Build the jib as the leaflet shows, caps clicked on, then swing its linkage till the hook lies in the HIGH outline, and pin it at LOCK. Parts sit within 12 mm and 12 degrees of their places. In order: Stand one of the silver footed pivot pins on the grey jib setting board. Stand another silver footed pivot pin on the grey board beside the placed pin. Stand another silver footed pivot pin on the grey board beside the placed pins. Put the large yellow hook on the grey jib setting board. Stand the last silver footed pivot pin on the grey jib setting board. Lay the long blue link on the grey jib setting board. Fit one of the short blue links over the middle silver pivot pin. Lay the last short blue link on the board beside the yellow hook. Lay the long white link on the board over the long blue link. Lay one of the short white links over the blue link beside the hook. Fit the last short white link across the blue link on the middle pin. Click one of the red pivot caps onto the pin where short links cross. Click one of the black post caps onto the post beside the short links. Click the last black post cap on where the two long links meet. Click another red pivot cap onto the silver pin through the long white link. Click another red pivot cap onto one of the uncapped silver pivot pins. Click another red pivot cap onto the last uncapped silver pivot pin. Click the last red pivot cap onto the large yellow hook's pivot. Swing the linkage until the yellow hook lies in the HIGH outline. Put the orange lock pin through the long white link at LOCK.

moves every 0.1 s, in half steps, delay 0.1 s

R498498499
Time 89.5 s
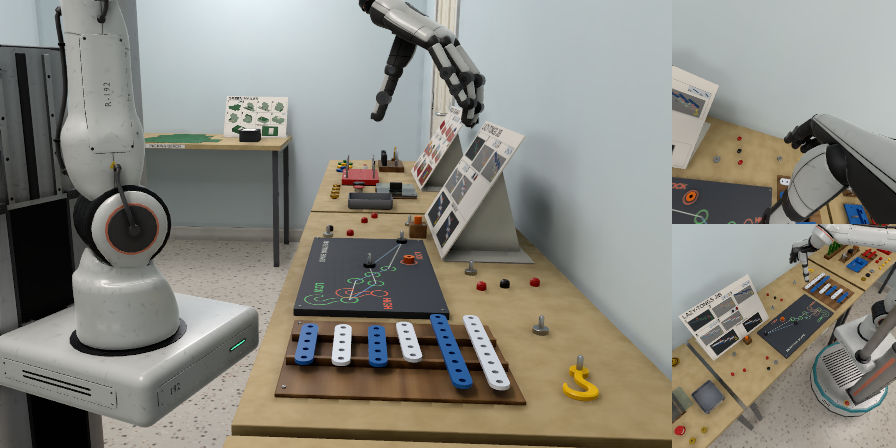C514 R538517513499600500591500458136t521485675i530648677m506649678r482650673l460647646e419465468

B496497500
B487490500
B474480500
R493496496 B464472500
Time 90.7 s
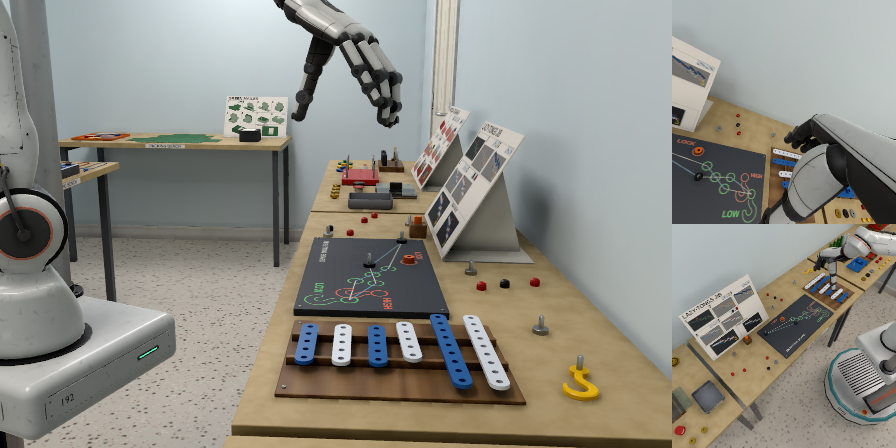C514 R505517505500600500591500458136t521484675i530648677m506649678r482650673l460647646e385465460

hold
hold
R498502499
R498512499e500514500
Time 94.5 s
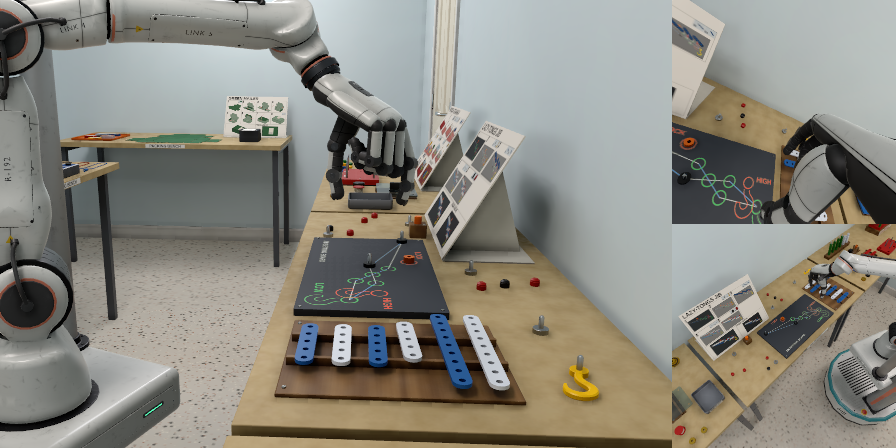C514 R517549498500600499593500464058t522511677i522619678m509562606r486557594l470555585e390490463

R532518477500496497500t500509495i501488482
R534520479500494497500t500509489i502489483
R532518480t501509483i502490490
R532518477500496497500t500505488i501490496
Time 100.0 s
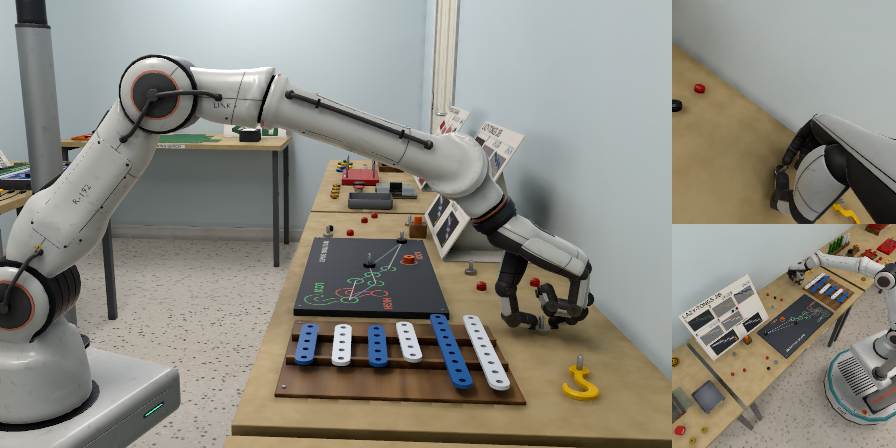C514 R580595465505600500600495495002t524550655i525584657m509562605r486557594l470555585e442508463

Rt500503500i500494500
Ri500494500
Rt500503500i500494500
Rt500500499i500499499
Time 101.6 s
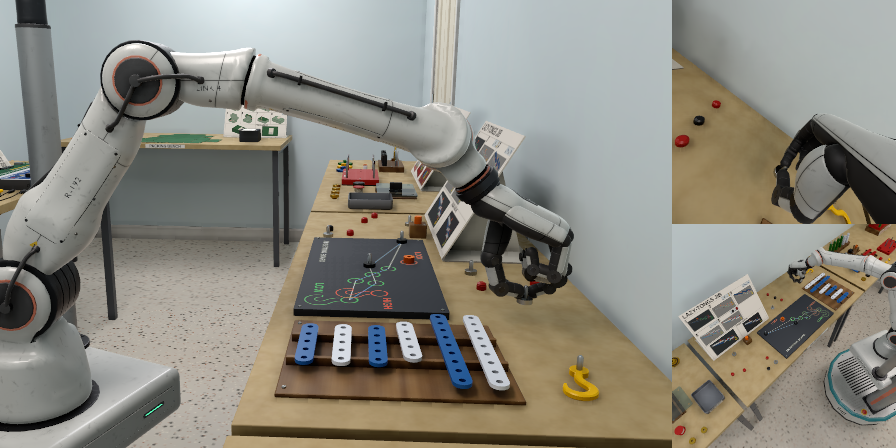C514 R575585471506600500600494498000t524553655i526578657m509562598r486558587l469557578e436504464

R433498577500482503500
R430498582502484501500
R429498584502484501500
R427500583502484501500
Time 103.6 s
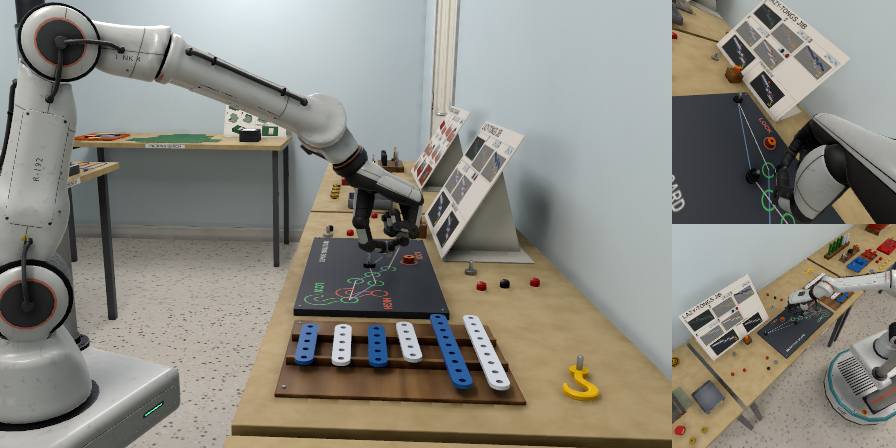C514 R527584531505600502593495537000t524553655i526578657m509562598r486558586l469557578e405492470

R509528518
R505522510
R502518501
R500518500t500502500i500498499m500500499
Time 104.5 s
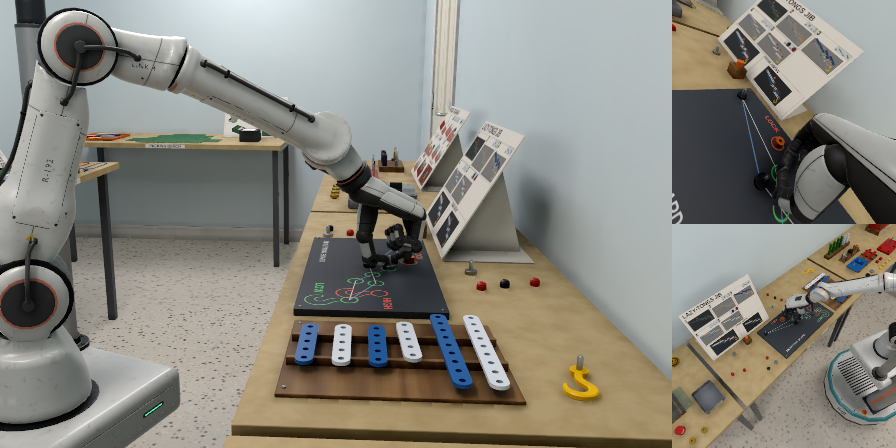C514 R529592534505600502593495537000t524552655i526579657m509562598r486558586l469557578e410493473

Rt501493500i499508500m500500501r500500501l500500501
R498500499t500491500i498510500m500500503r500500503l500500502
Rt500493501i498510501r500498504
Ri500503500m500500503r500499504l500500502
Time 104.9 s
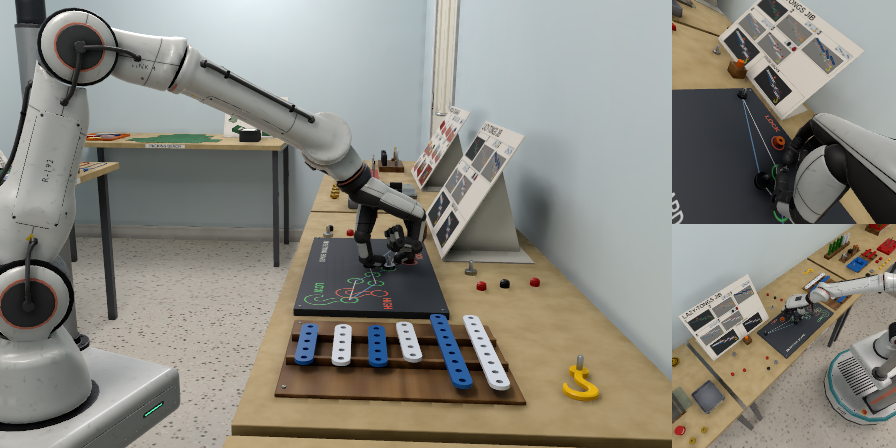C514 R529592534505600502593495537009t524545654i525588657m509562600r486558588l469557580e410493473

Rt500501500i500499500m500500503r500500503l501500502
Rt500503500i500497500m499500503r500500503l501500502
Ri500498500m499500503r500500502l501500502
Rt500502500r500500502
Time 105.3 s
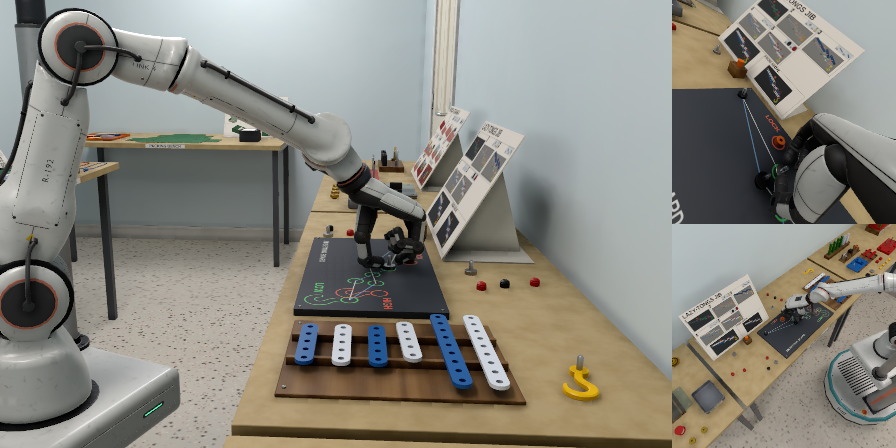C514 R529592534505600502593495537010t524544655i525588657m509561603r486557593l469556582e410493473

Rl500499502
Rm500501501
hold
Rl501500500
R500498497m500500501l501500500
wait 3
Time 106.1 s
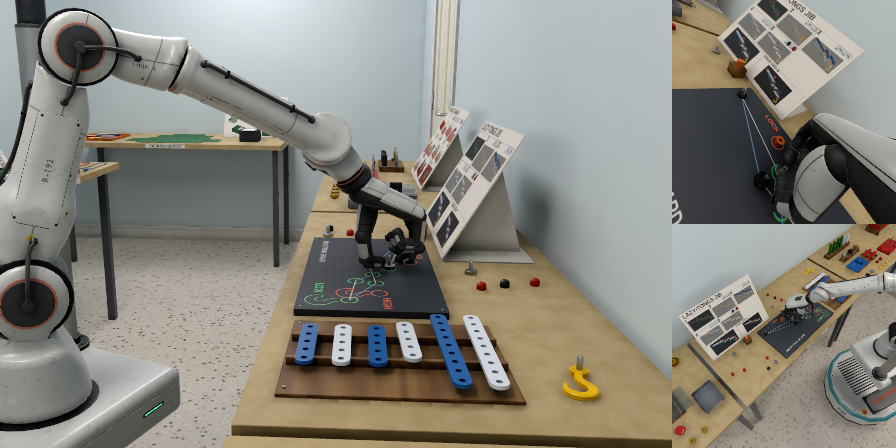C514 R529592534505600502593495537008t524546655i525588657m509561605r486557594l470556584e410493473

R503480500
R511464499
R531464497500506500500
R554476498500512500500
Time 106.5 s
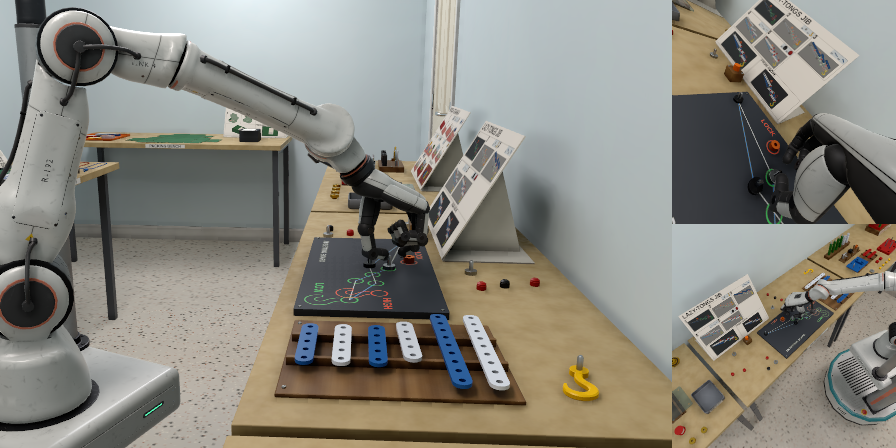C514 R531587534505600502593495537008t524546655i525588657m509561605r486557594l470556584e409493473

R574488500500516500500
R586494497500516500500
R592498497501518498500
R592498497500518497500
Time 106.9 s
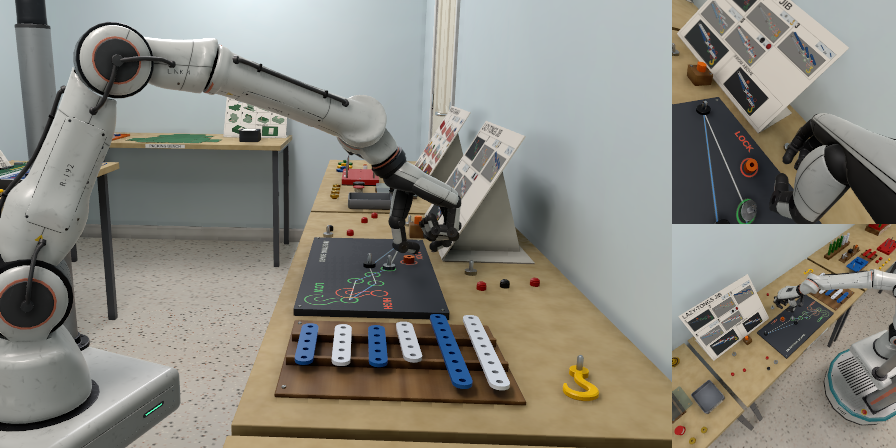C514 R548585533504600501597496526008t524546655i525588657m509561605r486557594l470556584e420497477

R586498497500516497500
R578498498500516497500
R552506497501512496500
R527510499
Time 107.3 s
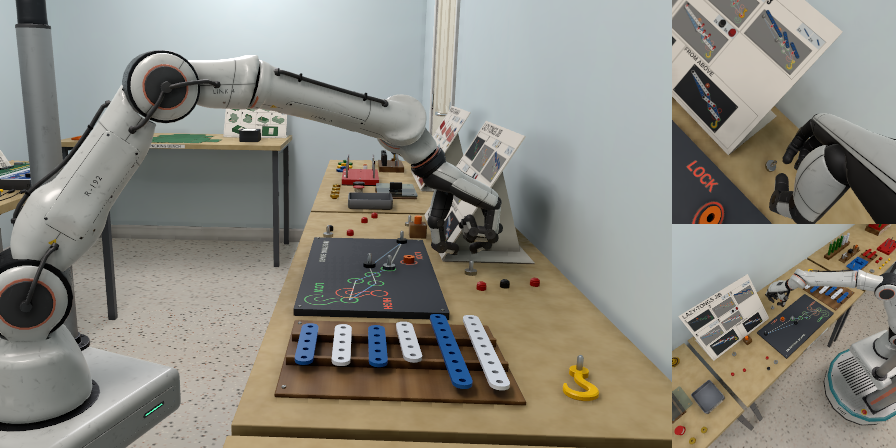C514 R566586533504600501599496514008t524546655i525588657m509561605r486557594l470556584e435506483

R508508499498502496500
hold
hold
R498496499501500498500
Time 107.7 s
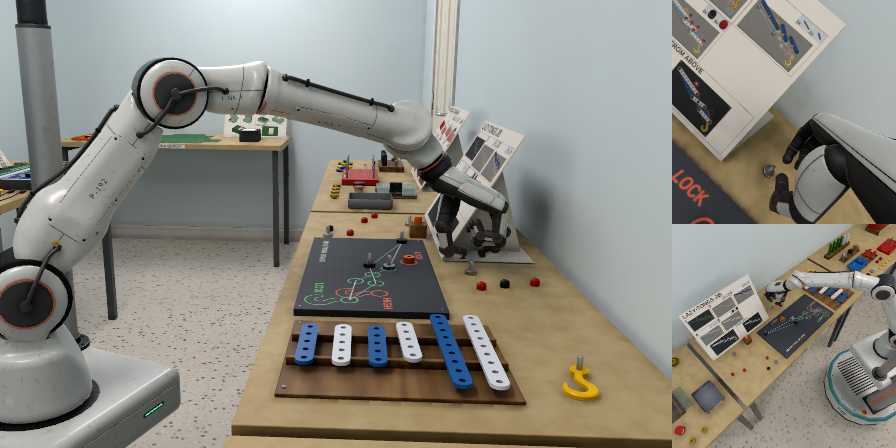C514 R568588533505600500599495512008t524546655i525588657m509561605r486557594l470556584e438508484

hold
hold
R501508508
R504520517
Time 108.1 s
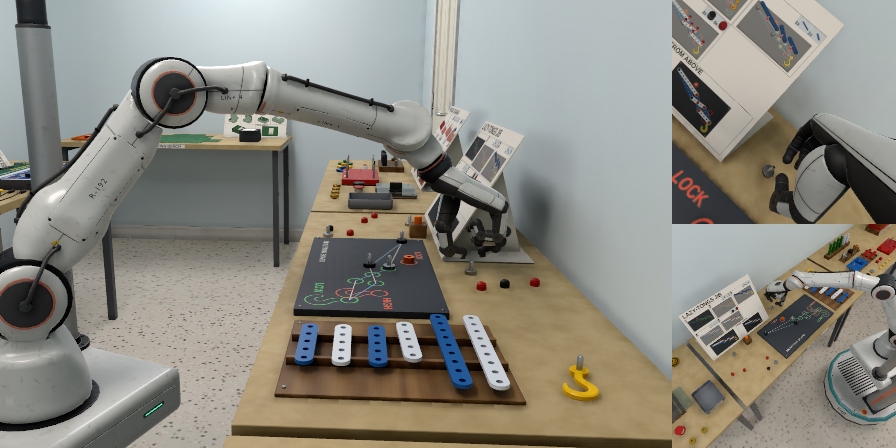C514 R568588533505600501599495512008t524546655i525588657m509561605r486557594l470556584e438508484

R504524517
R502520510
R500518503
R497518500
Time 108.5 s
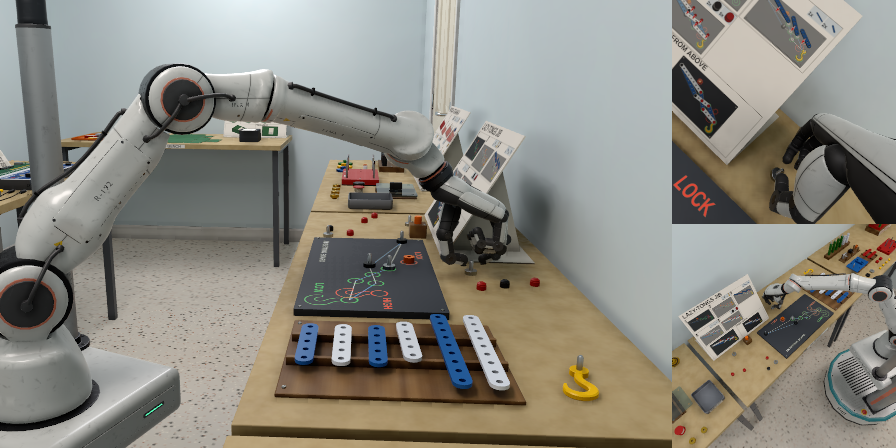C514 R570593536505600500599495512008t524546655i525588657m509561605r486557594l470556584e440510486

R498510499
hold
hold
Rt500502500i500497500
Rt500505500i501494500
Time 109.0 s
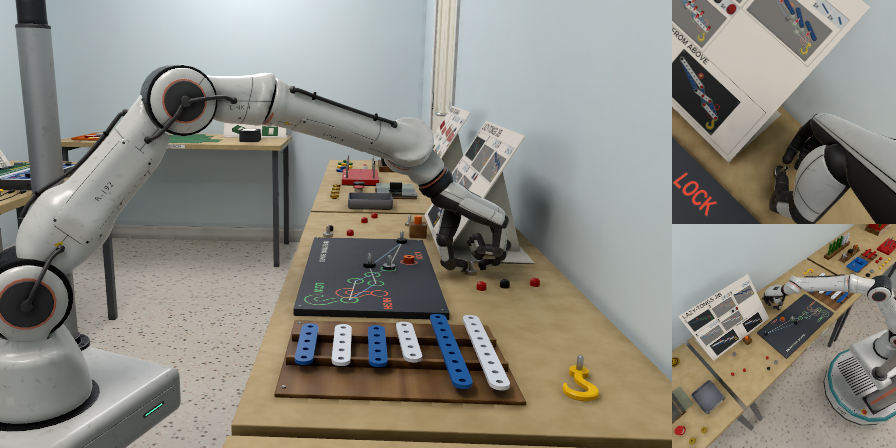C514 R570595536505600501599495512008t524546655i525588657m509561605r486557594l470556584e441511486

hold
Rt500504500i501494500
Rt500503500i500494500
Ri500494500
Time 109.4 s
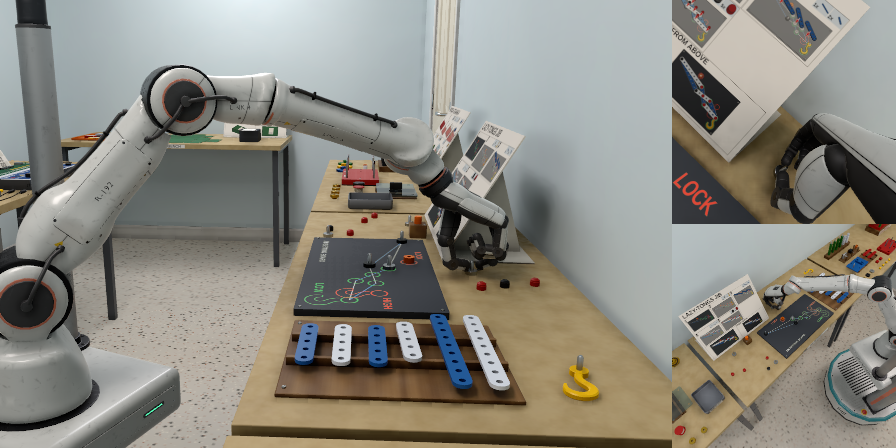C514 R570595536505600501599495512000t524551655i526582657m509561605r486557594l470556584e441511486

Rt500498499i500494499
Rt500500499i500499499
Rt500502498i500498498m500501498r500500497l500500498
Rt500503499m500500496r500500496l500500496
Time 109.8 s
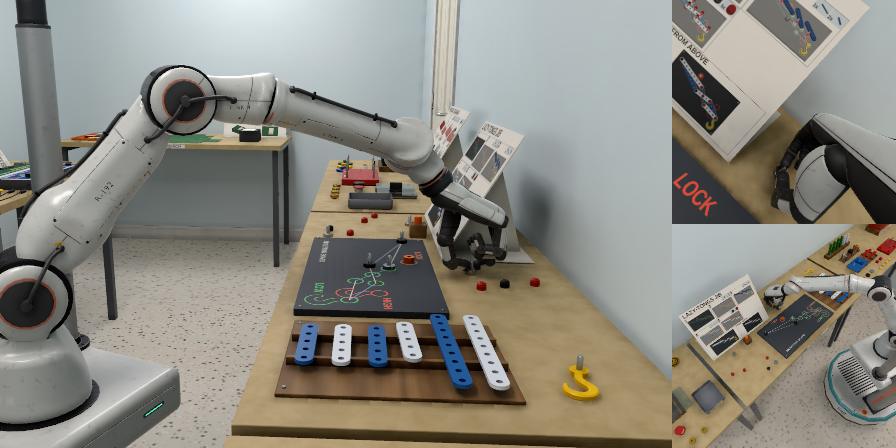C514 R570595536505600501599495512000t524550654i526578657m509561605r486557594l470556584e441511486

Ri500498499m500500495r500500496
Rm500500495r500500496l501501497
Rm500500496r500501497l501501497
Rr500501497
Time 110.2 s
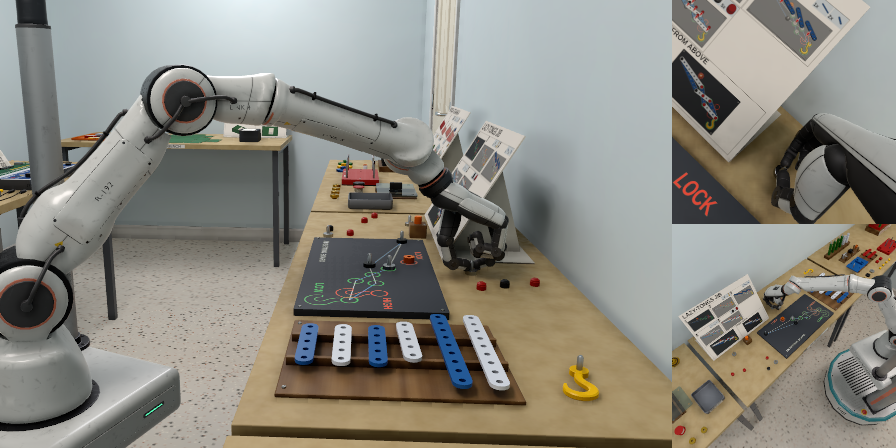C514 R570595536505600501599495512000t524551654i526577656m509562599r486557589l470556580e441511486

Rm500500498r500502498
R497494500
R496476499
R490458497
R467446490
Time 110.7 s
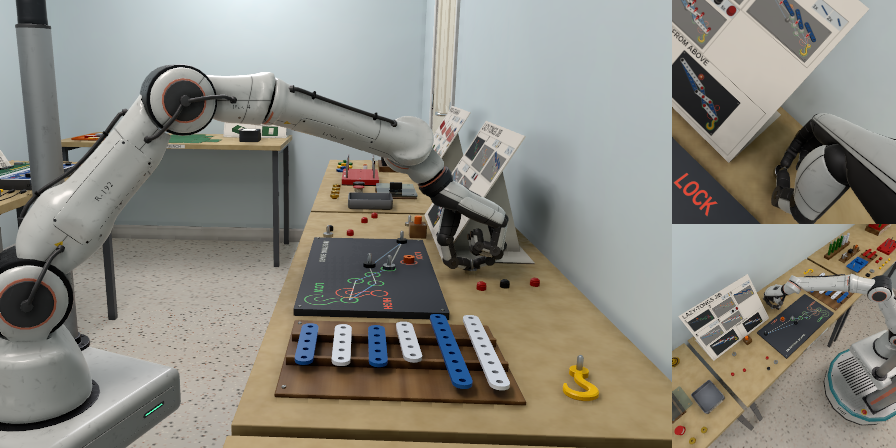C514 R570594536505600500599495512000t524551654i526578656m509562597r486559587l470557578e440510486

R440450481
R421468475
R408488472
R404498471
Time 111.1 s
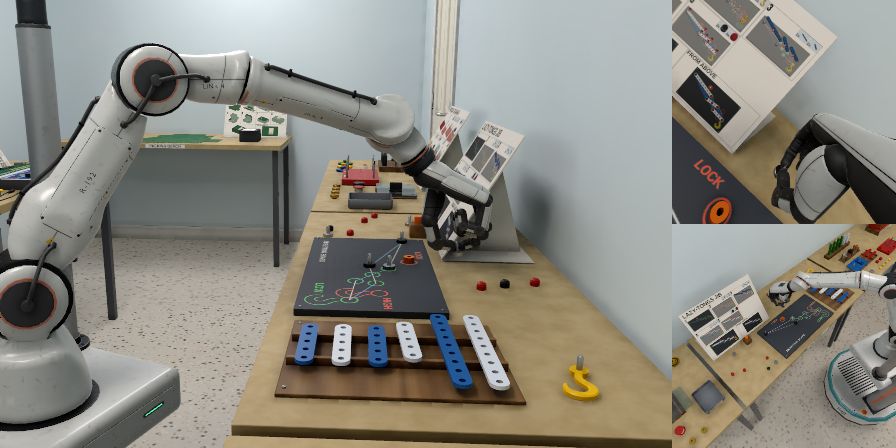C514 R559584533506600501599494512000t524551654i526578656m509562597r486559587l470557578e429502481

R407498471
R404500468
R405500469
R408500472
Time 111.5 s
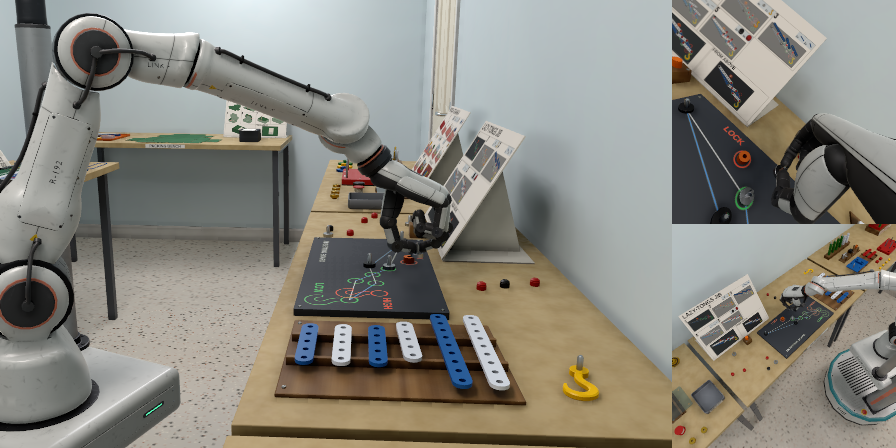C514 R539584527507600501599493512000t524551654i526577656m509562597r486559587l470557578e412494474

R419500475
R434500478
R453500484
R475500492
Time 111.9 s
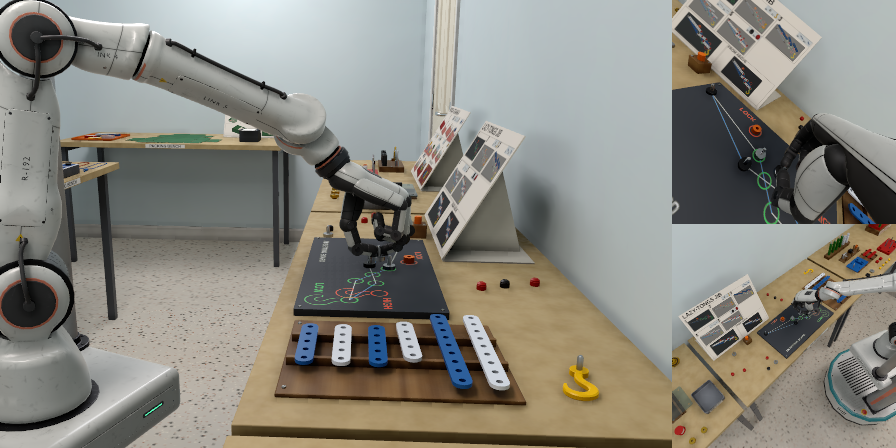C514 R521584522507600501599493512000t524551654i526577656m509562597r486559587l470557578e397490467

hold
R498500499
hold
hold
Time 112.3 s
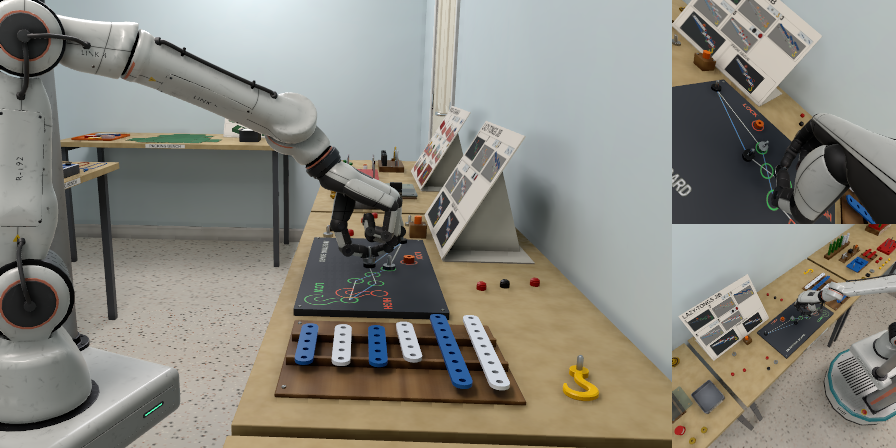C514 R518584521506600501599494512000t524551654i526577656m509562597r486559587l470557578e395490466

hold
R505510510
R510522519
R509526518
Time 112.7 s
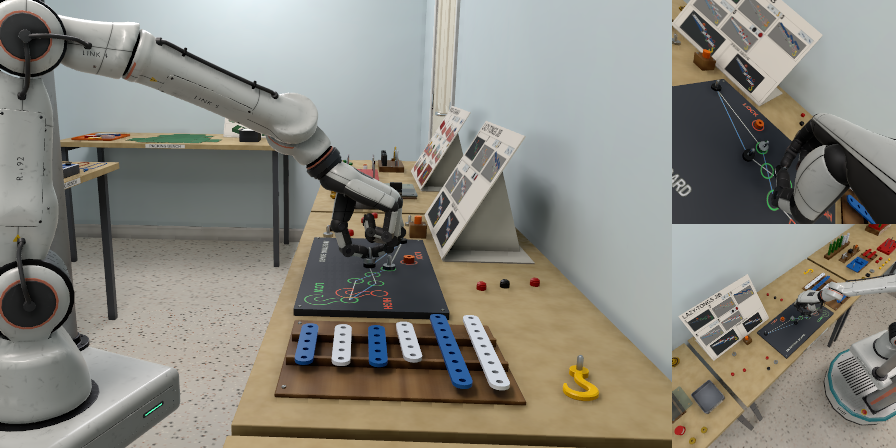C514 R519585522505600501599495512000t524551654i526577656m509562597r486559587l470557578e396490466

R504522508
R500520503
R500518500
R498510499t500501500i500499500
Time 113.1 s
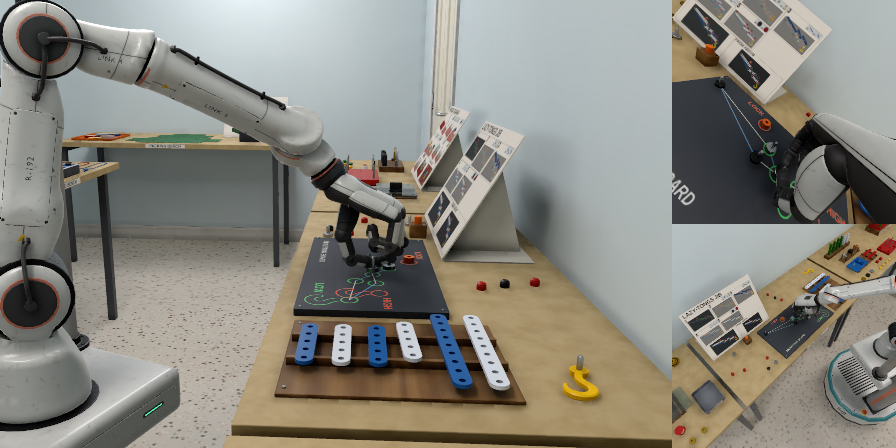C514 R520591524505600500599495512000t524551654i526577656m509562597r486559587l470557578e399491469

Rt500499500i500501500
Rt500498500i500502500
Rt500497500i500503500
Rt500497500i499503500
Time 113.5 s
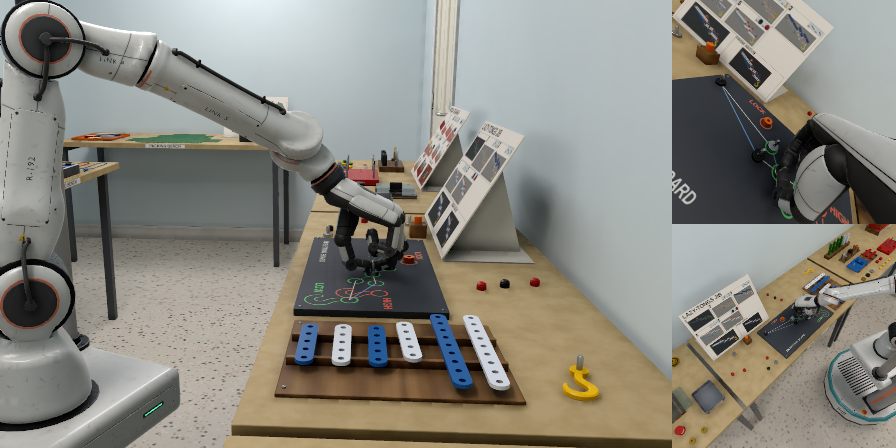C514 R520592524505600501599495512000t524551654i526578656m509562597r486559587l470557578e400491469

Rt500495500i499508500m500500501r500500501l500500501
Ri498509500m500500503r500500503l500500502
Ri499508500r500498504l500498504
Rt501498501i500502501m500500503r500498504l501498504
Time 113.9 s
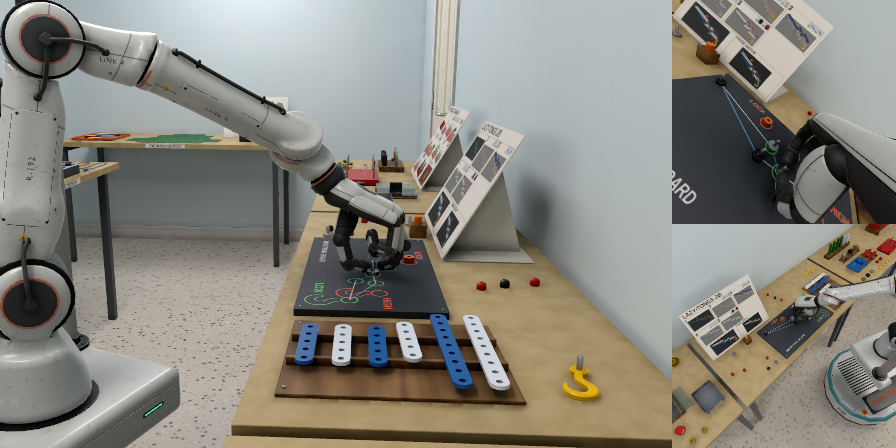C514 R520592524505600501599495512007t524546654i525586656m509562598r486558588l470557579e400491469

Rm500500503r500500503l501499503
Rt500501500m500500503r500500503l500500502
Rt500502500m500500503l500501502
Rm500500503
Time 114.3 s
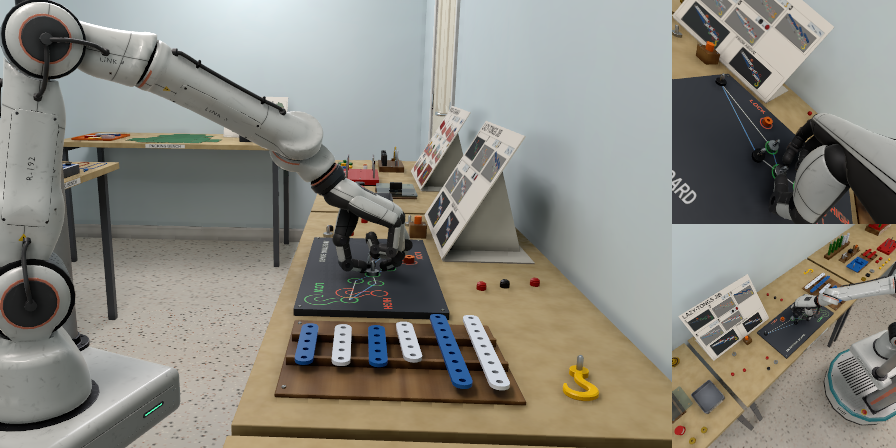C514 R520592524505600500599495512009t524545655i525588657m509562602r486557593l470555584e400491469

Rm500500503
hold
R500494500
R498478506
R494462516
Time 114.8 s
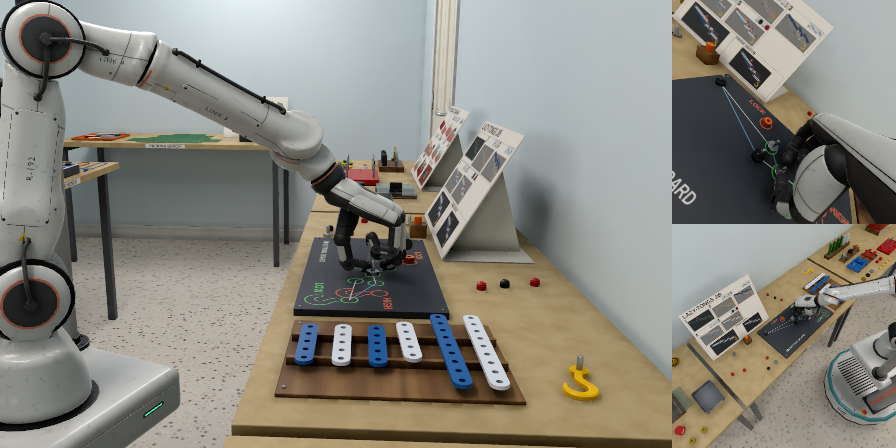C514 R520591524505600500599495512008t525546655i525588657m509562605r486557594l470556585e400491469

R485464545500496500500
R476480571500492500500
R473492590500490500500
R470498598500490500500
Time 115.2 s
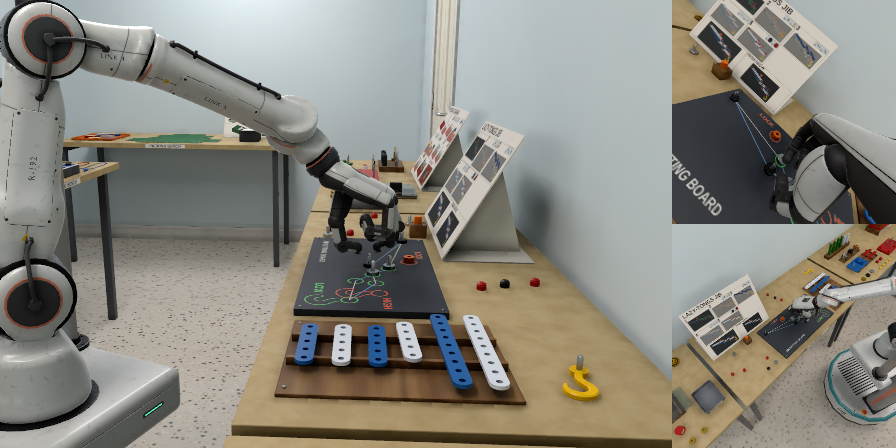C514 R517585536506600501599494516008t525546655i525588657m509562605r486557594l470556585e399491470

R470500600500490500500
R470498598502490501500
R470498598502490501500
R471498596503490500500
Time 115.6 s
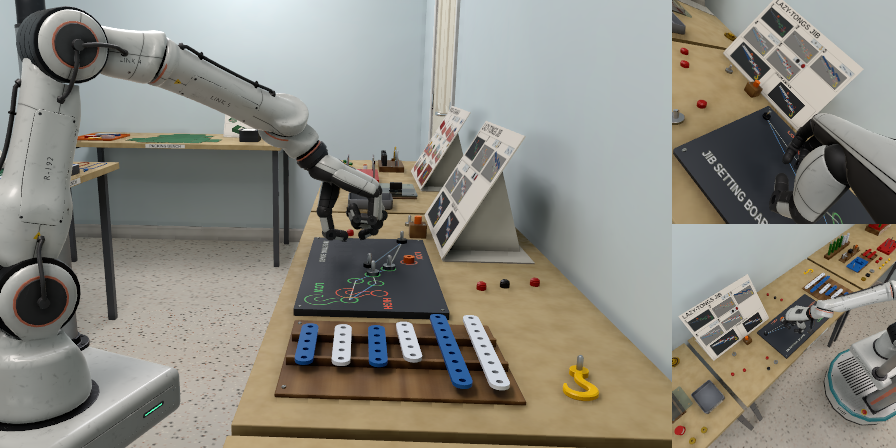C514 R512585555505600500597495522008t525546655i525588657m509562605r486557594l470556585e403492476

R470500598503490500500
R471498596502488501500
R471498596502490501500
R471498596503490500500
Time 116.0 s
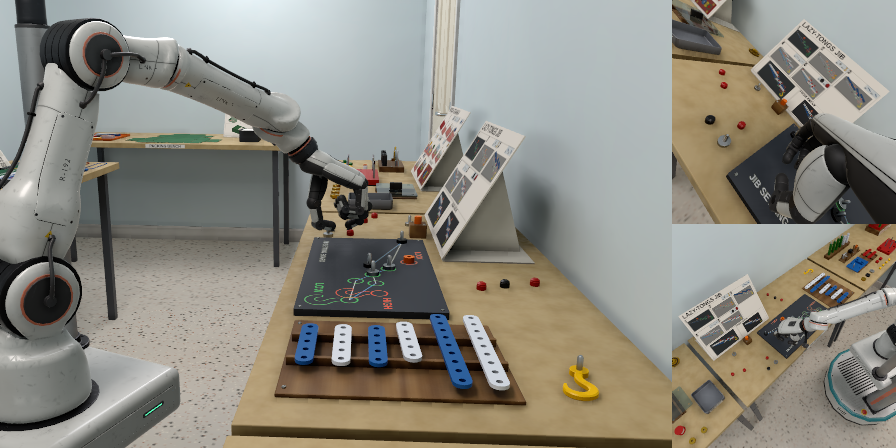C514 R505585579505600500595495530008t525546655i525588657m509562605r486557594l470556585e408495485

R471500596503490500500
R474500586503490500500
R481506560
R489510535503496500500
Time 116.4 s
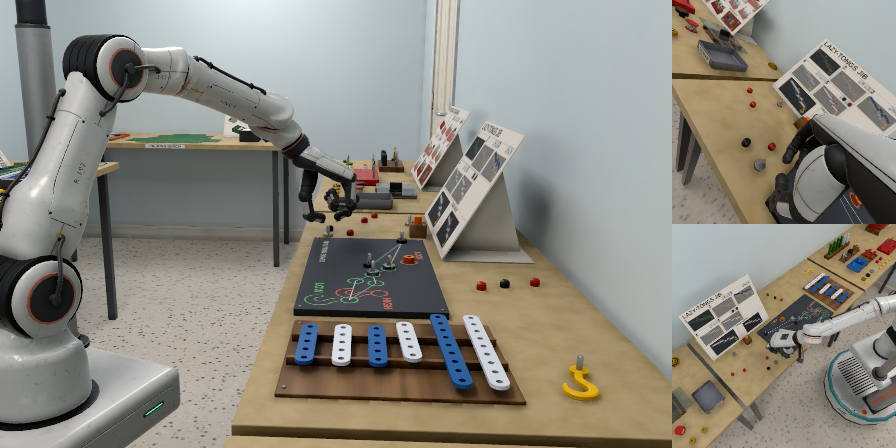C514 R499586599505600501593495537008t525546655i525588657m509562605r486557594l470556585e411500496

R496508515
hold
hold
hold
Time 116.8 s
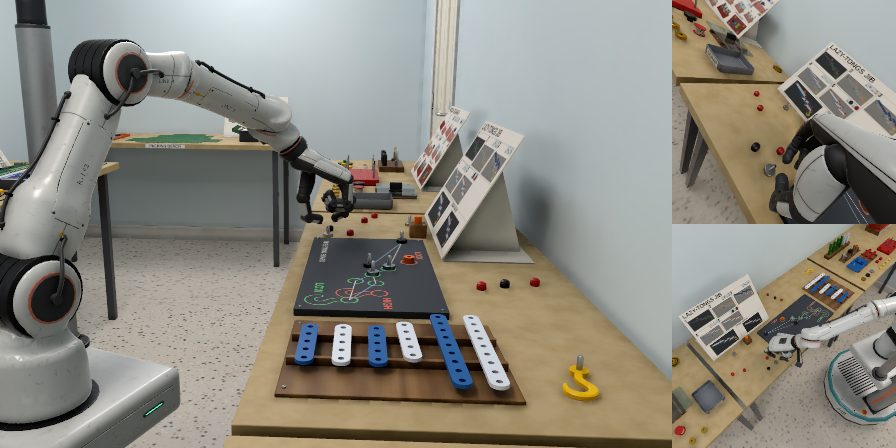C514 R498588603505600501593495538008t525546655i525588657m509562605r486557594l470556585e412501499

R504510508
R507520516
R506526515
R504520508
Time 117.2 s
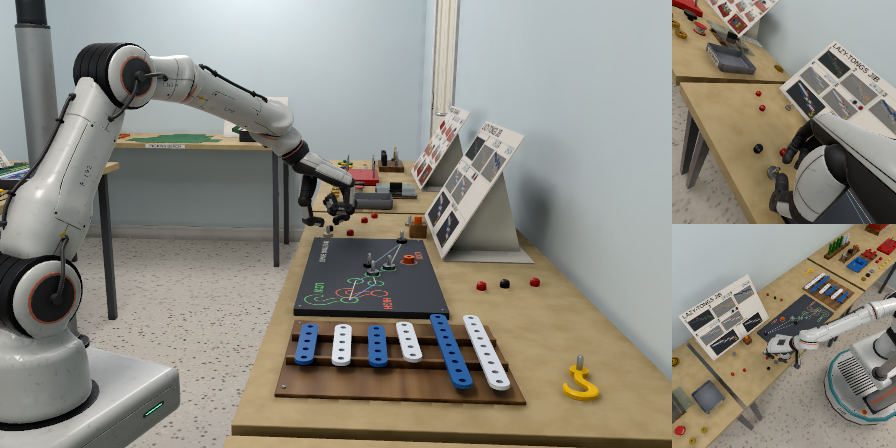C514 R499591605505600501593495538008t525546655i525588657m509562605r486557594l470556585e413503501

R500516503
R500516500
R498512499
hold
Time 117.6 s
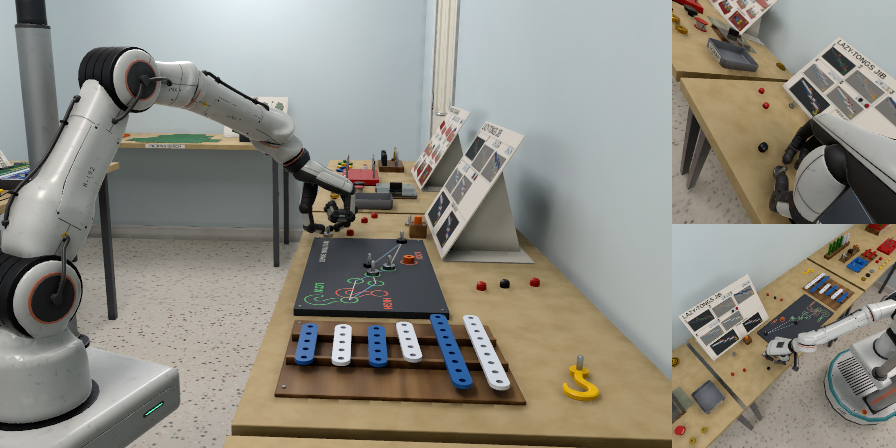C514 R500595606505600502593495538008t525546655i525588657m509562605r486557594l470556585e414504503

hold
Rt500502500i500496499
Rt500504500i500494499
hold
Rt500503500i501495500
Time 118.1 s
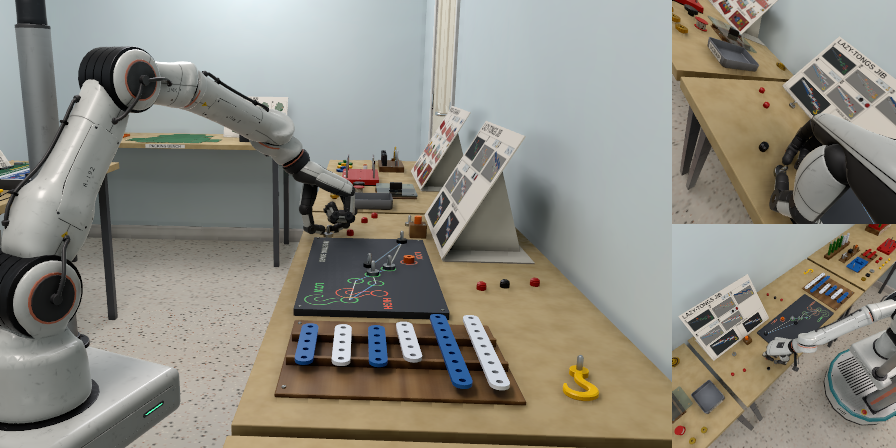C514 R500595606505600502593495538005t525548655i525585656m509562605r486557594l470556585e414504503

Rt500503500i501495500
hold
Rt500503500i500495500
Rt500504500i500495500
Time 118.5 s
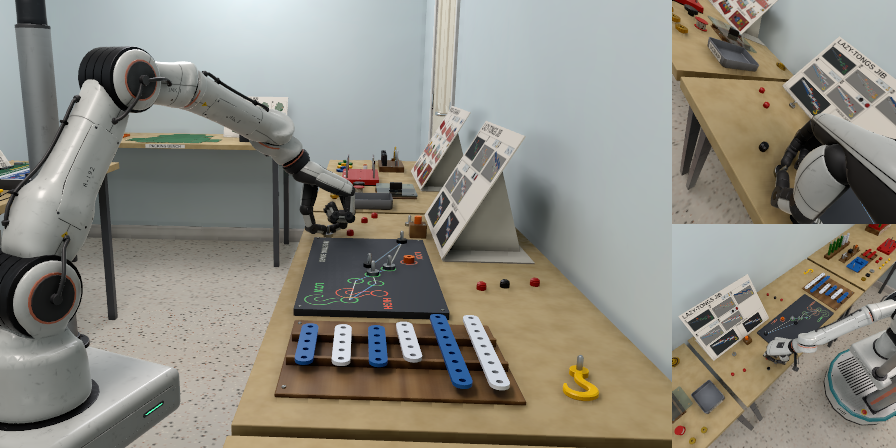C514 R500595606505600502593495538000t525551655i526580656m509562605r486557594l470556585e414504503

Rt500500499i500499499m499500499
Rt500501499m500500496r499501497l500500497
Rt500501498m500500495r500500496l501500496
Rt500503499i500497499m500500495r500500496
Rm500500496r500501496l501501497
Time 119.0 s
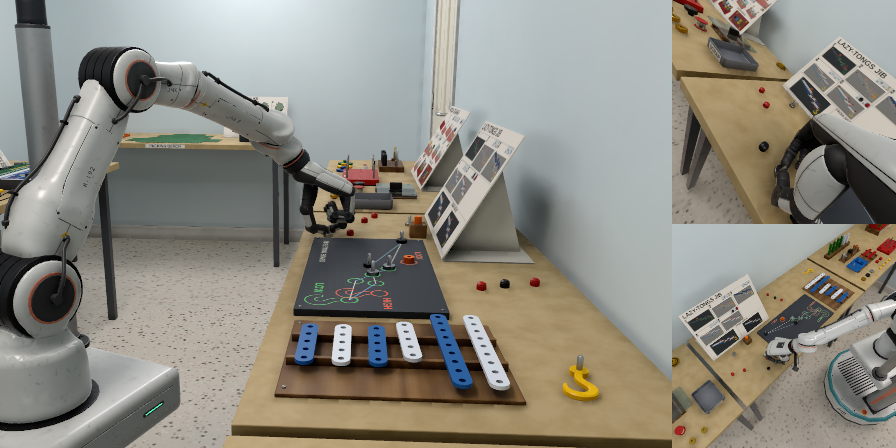C514 R500595606505600502593495538000t524552654i526578656m509562602r486557591l470556582e414504503

hold
hold
R500476497m500500498r500501498l500500499
R502452491
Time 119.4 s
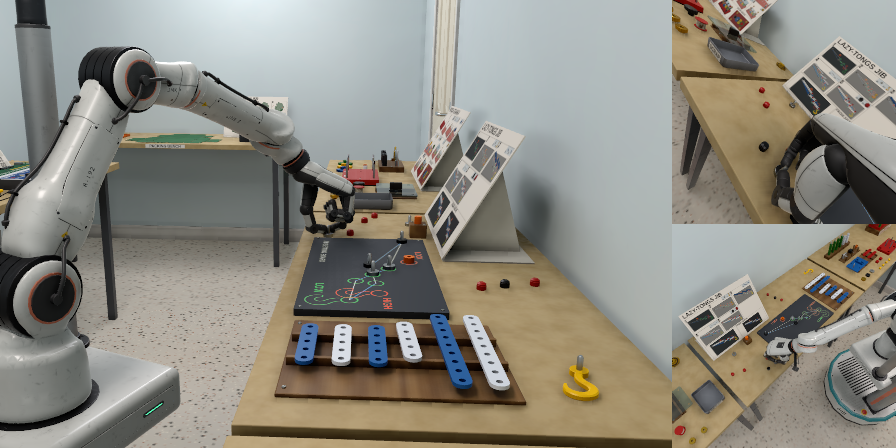C514 R500595606505600502593495538000t524552654i526577656m509562598r486558588l470557579e414504503

R506436468
R509442442
R517460418500506500500
R521486405500510500500
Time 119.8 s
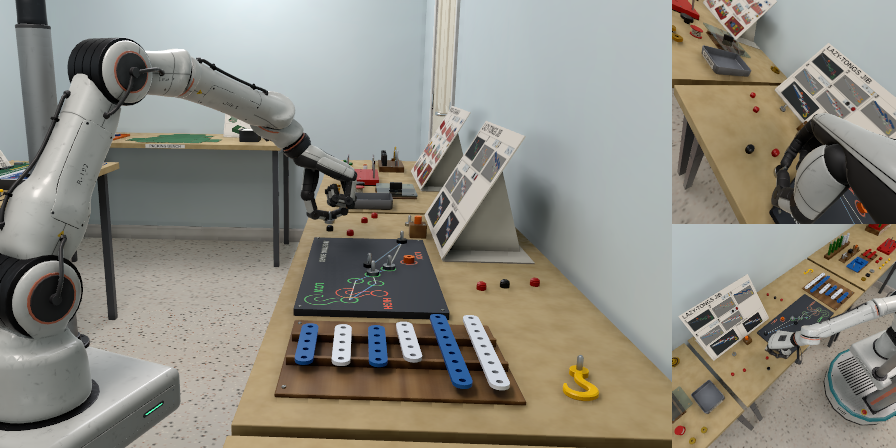C514 R500586601505600502593494538000t524552654i526577656m509562597r486559586l470557579e411500497

R522498400499510502500
R520498399499510502500
R519498401499508502500
R520498399497508500500
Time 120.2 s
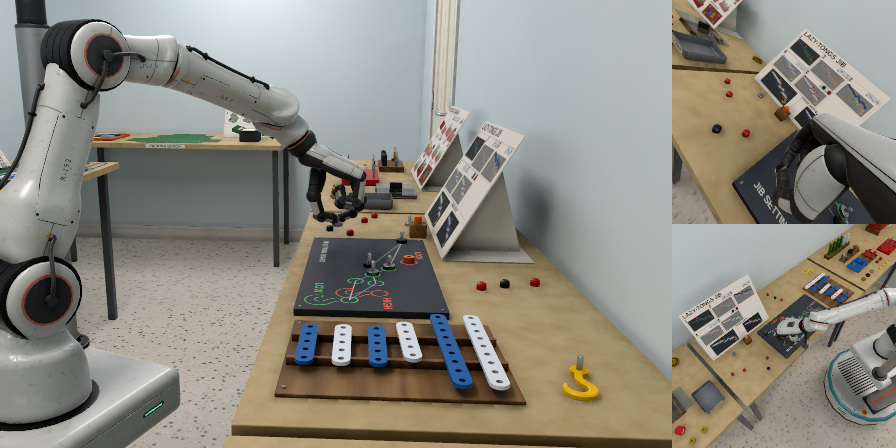C514 R505582578505600502595494531000t524552654i526577656m509562597r486559586l470557579e407495485

R521498397498508499500
R520500396500508500500
R520500396499508502500
R521498397497510500500
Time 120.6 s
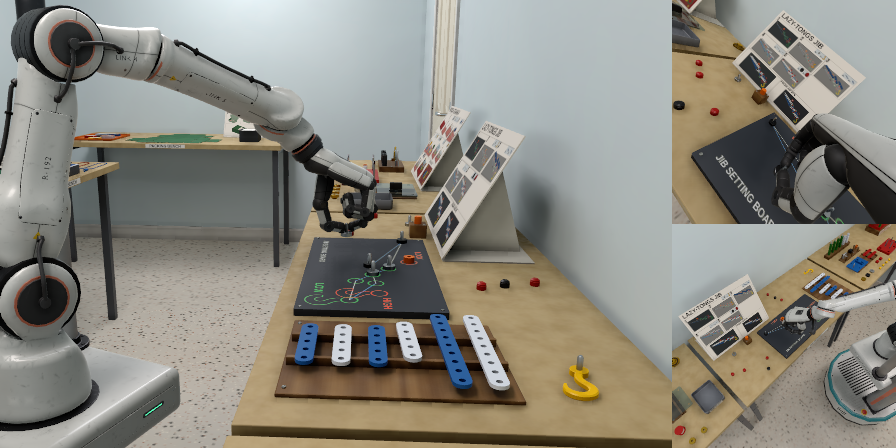C514 R509582557505600502597494525000t524552654i526577656m509562597r486559586l470557579e401492474

R521498397497510500500
R520498399497508500500
R520498399497508500500
R519498401498508499500
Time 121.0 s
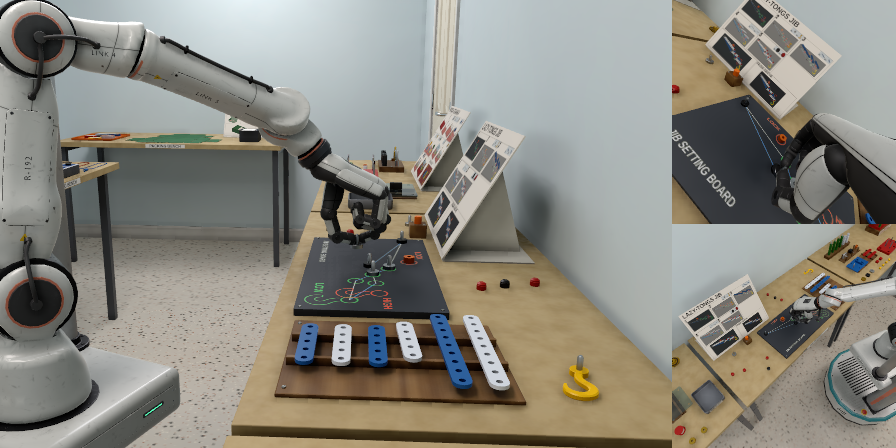C514 R514582535505600502598495519000t524552654i526577656m509562597r486559586l470557579e396490467

R517498402498508499500
R517498409497508500500
R512506434
R508512460498504499500
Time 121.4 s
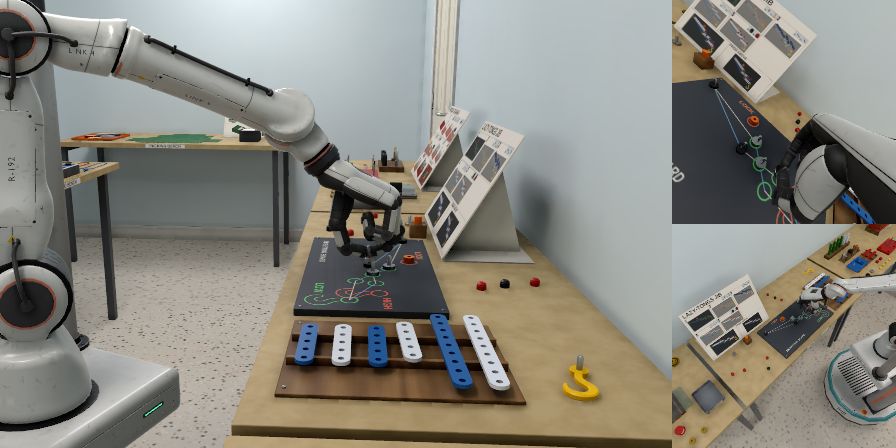C514 R518582514505600501599495514000t524552654i526577656m509562597r486559586l470557579e391490464

R503510481498502499500
R500502494
hold
hold
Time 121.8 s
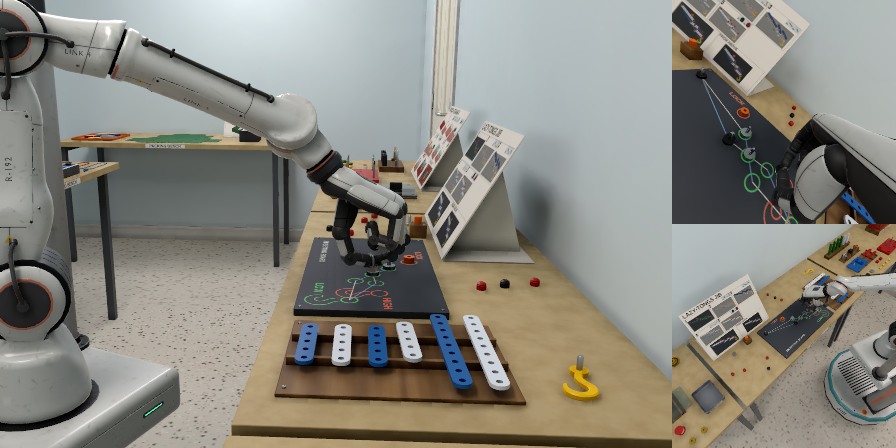C514 R519584508505600501599495512000t524552654i526577656m509562597r486559586l470557579e391490463

R505510510
R509520521
R509524518
R504520511
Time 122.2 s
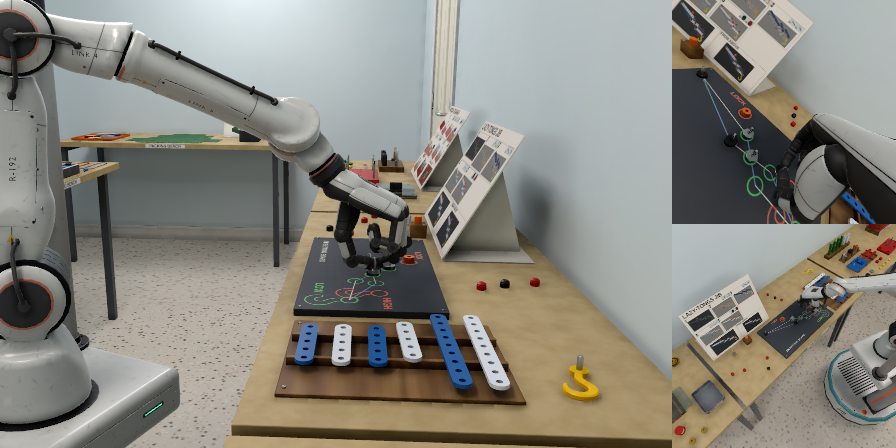C514 R520587511505600500599495512000t524552654i526577656m509562597r486559586l470557579e393490464

R500518503
R498516499t501502500i500498500
R498510499t500501500i500499500
R498504499t500499500i500501500
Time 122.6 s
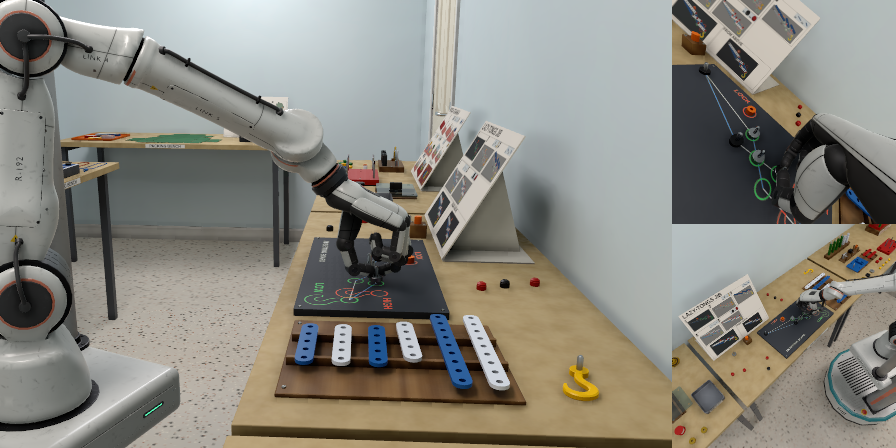C514 R521591512505600500599495512000t524552655i526577657m509562597r486559586l470557579e396490466

Rt500499499
Rt500498499i500502499
Rt500497500i500503500
Rt500494500i499508500m500500501r500500501l500500501
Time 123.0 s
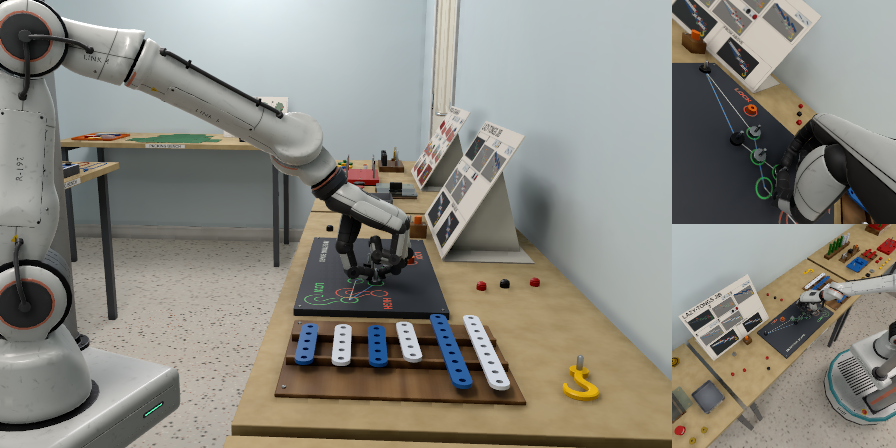C514 R521592512505600500599495512000t524550654i526579656m509562597r486559586l470557579e396490466

Rt500496500i499508500m500500503r500500503l500500502
Rm500500507r500498504
Rm499500507r500498504l500500502
Rm499500503r500499504l500500502
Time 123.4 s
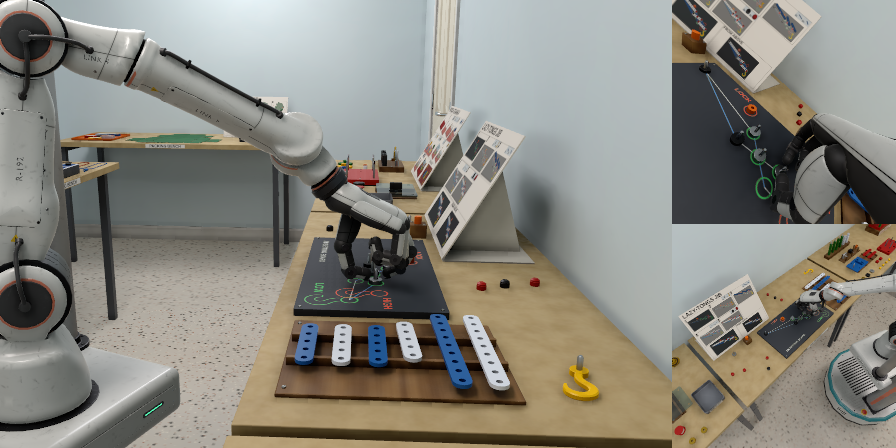C514 R521592512505600500599495512008t524546654i525587656m509562601r486557589l469557580e396490466

Rm500500502l500500502
Rm500500502r499500503l501500502
hold
Rr500500501l501499501
R500494497l500499501
